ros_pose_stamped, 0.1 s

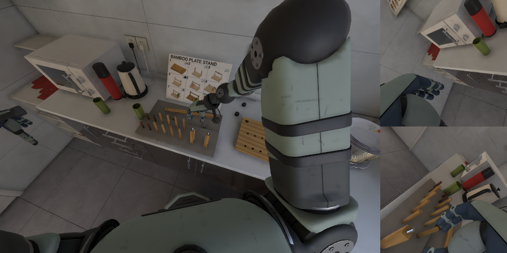R 471 -102 1025, -1 0 -100, 53 85 0, 36, tips 13 15 105, 20 64 105, 5 63 105, -8 34 56. L 415 452 1155, 0 0 -100, -82 -57 0, 81, tips 13 10 103, 18 -89 104, 3 -89 105, -11 -90 102. Base. Head -10 56. Camera 123 -11 1501, 54 -10 -83, -17 -98 0
right_pose: {position: {x: 0.4706, y: -0.1024, z: 1.0246}, orientation: {x: -0.276, y: -0.961, z: 0.001, w: 0.003}}
right_gripper: {position: 0.0356}
right_thumb: {thumb_x: 0.0127, thumb_y: 0.0152, thumb_z: 0.1047}
right_index: {index_x: 0.0198, index_y: 0.0637, index_z: 0.1053}
right_middle: {middle_x: 0.0051, middle_y: 0.0632, middle_z: 0.1053}
right_ring: {ring_x: -0.0083, ring_y: 0.0338, ring_z: 0.0560}
left_pose: {position: {x: 0.4147, y: 0.4525, z: 1.1549}, orientation: {x: 0.887, y: -0.461, z: 0.003, w: 0.001}}
left_gripper: {position: 0.0806}
left_thumb: {thumb_x: 0.0127, thumb_y: 0.0103, thumb_z: 0.1033}
left_index: {index_x: 0.0177, index_y: -0.0890, index_z: 0.1043}
left_middle: {middle_x: 0.0033, middle_y: -0.0895, middle_z: 0.1053}
left_ring: {ring_x: -0.0106, ring_y: -0.0901, ring_z: 0.1021}
base: {forward: 0.0000, left: 0.0000, turn_left: 0.000}
head: {pan: -0.176, tilt: 0.986}

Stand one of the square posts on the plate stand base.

right_pose: {position: {x: 0.4581, y: -0.0868, z: 1.0050}, orientation: {x: -0.247, y: -0.969, z: 0.002, w: 0.004}}
right_gripper: {position: 0.0357}
right_thumb: {thumb_x: 0.0128, thumb_y: 0.0151, thumb_z: 0.1047}
right_index: {index_x: 0.0197, index_y: 0.0638, index_z: 0.1046}
right_middle: {middle_x: 0.0051, middle_y: 0.0634, middle_z: 0.1053}
right_ring: {ring_x: -0.0085, ring_y: 0.0338, ring_z: 0.0564}
left_pose: {position: {x: 0.4150, y: 0.4525, z: 1.1547}, orientation: {x: 0.887, y: -0.461, z: 0.002, w: 0.001}}
base: {forward: 0.0001, left: 0.0001, turn_left: 0.000}
